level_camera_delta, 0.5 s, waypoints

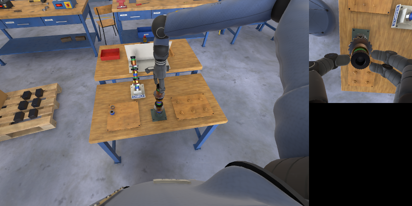R 30 606 594, -1 100 0, -18 0 98, 42, tips 0 -33 159, 15 31 160, -15 31 160. Base. Head -11 52. Camera 930, 0 79 61, 100 0 0

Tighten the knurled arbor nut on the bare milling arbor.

R501500499501422500501t500500500i500500500m500502500 B500500500
